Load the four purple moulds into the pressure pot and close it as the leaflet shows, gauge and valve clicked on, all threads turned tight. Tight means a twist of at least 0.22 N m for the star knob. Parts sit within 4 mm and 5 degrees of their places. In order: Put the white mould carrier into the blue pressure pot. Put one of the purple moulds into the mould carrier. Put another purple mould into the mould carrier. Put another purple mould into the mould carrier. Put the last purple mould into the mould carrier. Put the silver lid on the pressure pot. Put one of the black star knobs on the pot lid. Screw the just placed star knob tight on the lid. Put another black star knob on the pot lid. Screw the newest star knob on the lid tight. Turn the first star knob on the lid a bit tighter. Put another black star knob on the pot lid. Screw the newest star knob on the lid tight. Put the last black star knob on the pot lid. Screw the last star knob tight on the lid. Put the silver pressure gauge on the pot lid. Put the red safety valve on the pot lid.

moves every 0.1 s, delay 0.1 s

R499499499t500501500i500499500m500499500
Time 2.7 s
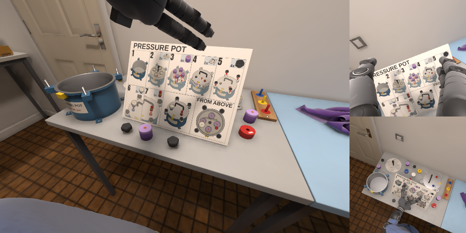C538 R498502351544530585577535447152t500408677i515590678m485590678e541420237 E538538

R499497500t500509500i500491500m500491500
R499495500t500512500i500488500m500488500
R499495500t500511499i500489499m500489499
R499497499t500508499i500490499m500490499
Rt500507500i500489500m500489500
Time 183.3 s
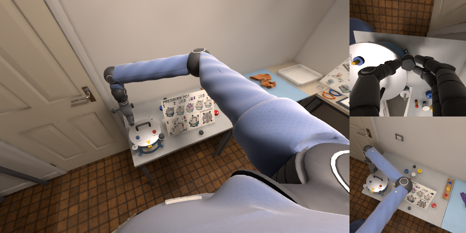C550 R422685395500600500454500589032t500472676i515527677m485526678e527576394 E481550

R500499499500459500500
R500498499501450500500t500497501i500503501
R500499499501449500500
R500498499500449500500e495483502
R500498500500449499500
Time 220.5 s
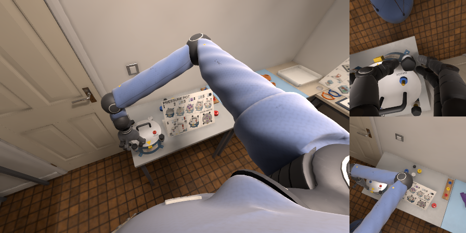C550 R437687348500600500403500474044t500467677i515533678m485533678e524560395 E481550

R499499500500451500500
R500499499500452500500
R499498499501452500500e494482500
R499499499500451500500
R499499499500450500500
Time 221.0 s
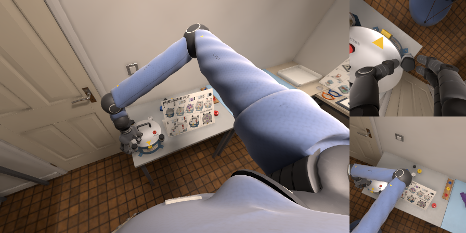C550 R436686348500600500460500408043t500467677i515532678m485533678e521551395 E481550

R499499499500450500500e493483498
R499499499500450500500
R498498499501449500500
R498499498500449500500
R499498498500449500500e491483496
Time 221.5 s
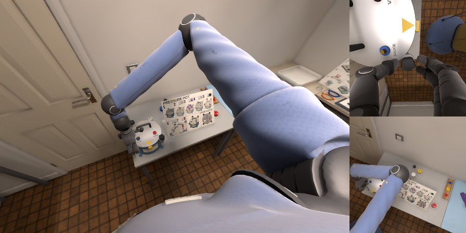C550 R436687348500600500541500409043t500467677i515532678m485533678e517546394 E481550

R499499498500449500500
R499499498500449500500e492482496
R499498499500449501500
R499499498500449500500e490482495
R499499497500449500500
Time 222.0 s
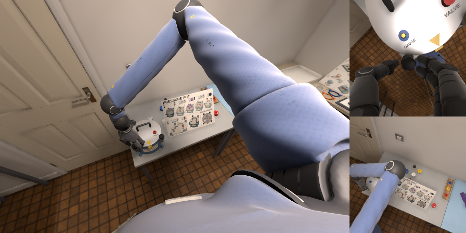C550 R436687348500600500599500488043t500467677i515532678m485533678e510533391 E481550

R499499498501449500500e489481494
R500499498501449500500
R500498498500449500500t500505500i500494500m500495500e490482493
R500498498500449500500t500508500i500493500m500492500
R501499498500451500500t500509498i500493498m500493498
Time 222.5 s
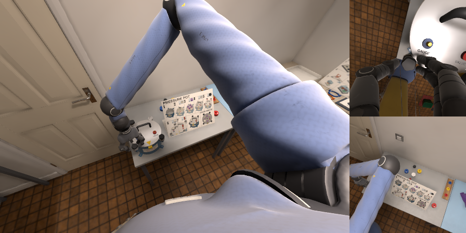C550 R436687348500600500575500567039t500469677i515530678m485531678e505525387 E481550

R500499498500468500500t500504500i500494500m500495500
Rt500504500i500499500m500496500e503504502
R499499499500500500500t500498501i500501500e510512507
R500499499500506500500t500503499i500495498e512516508
R499499499500522500500t500514495i500487496m500490497
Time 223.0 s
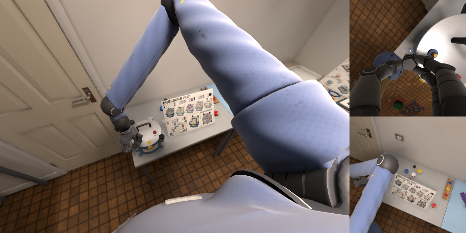C550 R436687348500600500548500588028t500474676i515526678m485524678e504524387 E481550

R499499499500540500500t500522491i500483494m500485494
R499499499500549500500i500483495
R499499499500551500500t500522490i500482494m500484494
R499499500500552500500t500524489i500481493m500483493e512519507
R500499500500552500500t500525489i500480493m500482493
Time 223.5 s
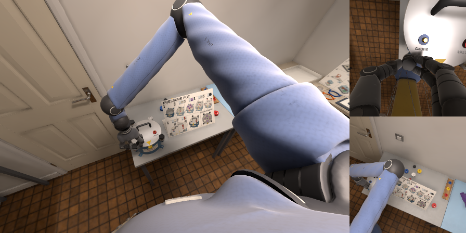C550 R436687348500600500597500523023t500477676i515523677m485522677e511535391 E481550

R500499500500552500500
R500499499500551500500i500481493e512520505
R501499499500551500500
R501498499500552500500e511518504
R501499499499552500500
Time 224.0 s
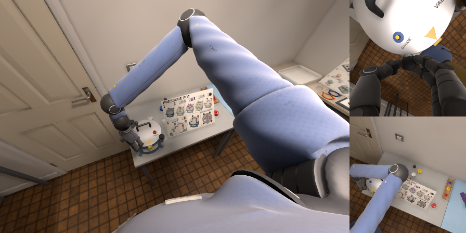C550 R436686348500600500582500442023t500477676i515523677m485522677e516542393 E481550

R501499499499551500500e510518503
R501499498500550500500
R501499498500548499500
R501499498500546499500
R501499497500546500500e504506501
